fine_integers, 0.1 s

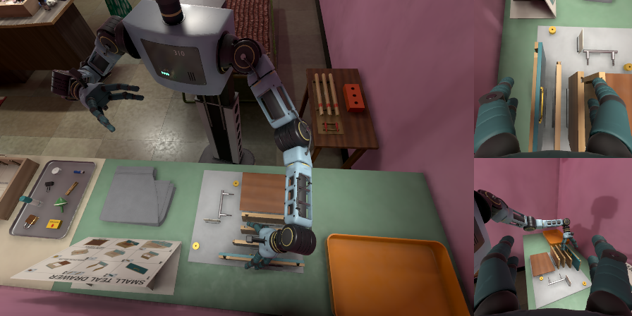R 329 -66 495, 12 99 -7, 99 -12 3, 112, tips 19 -66 131, 19 66 131, -19 66 131, -19 -66 131. L 536 390 178, 12 -48 -87, -97 -24 0, 112, tips 19 66 131, 19 -66 131, -19 -66 131, -19 66 131. Base. Camera 615 407 947, -43 -20 -88, -31 95 -6
32948,-6649,49475,-13408,-12269,-12826,11170,1859,-6585,13115,1857,6568,13122,-1857,6568,13122,-1857,-6570,13121,53598,38952,17810,21777,-16965,5818,11170,1856,6609,13106,1857,-6601,13108,-1857,-6598,13109,-1857,6609,13105,0,0,0

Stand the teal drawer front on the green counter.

32974,-6501,49501,-13398,-12254,-12840,11170,1859,-6583,13116,1857,6567,13123,-1857,6567,13122,-1857,-6567,13122,53622,39044,17784,21777,-16993,5804,11170,1857,6612,13103,1857,-6616,13100,-1857,-6616,13100,-1857,6616,13100,1626,3654,-168
